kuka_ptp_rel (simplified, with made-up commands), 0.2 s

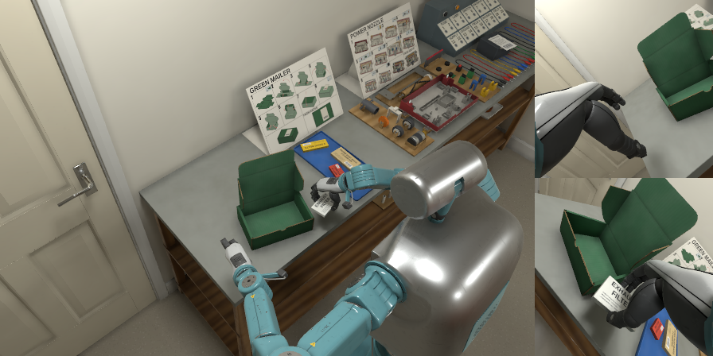R joints 52 14 -53 126 19 -113 54, 438 -39 113, 0 -1 -100, 99 17 -1, 51, tips 16 14 124, 21 80 125, 4 80 125. L joints 33 111 -43 135 24 -14 85, 443 342 181, 33 -23 -91, -92 14 -37, 85, tips 15 3 124, 21 -96 125, 4 -97 125. Torso joints 271. Base. Camera -95 739 1336, 47 -44 -76, -69 -73 0

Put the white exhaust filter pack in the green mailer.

R: PTP_REL {A1 9.78, A2 -7.08, A3 -9.68, A4 -12.39, A5 1.45, A6 -0.60, A7 15.87}
R: GRIP(36.1)
L: PTP_REL {A1 -0.12, A2 -0.12, A3 0.12, A4 0.04, A5 0.00, A6 -0.18, A7 -0.05}
L: GRIP(84.6)
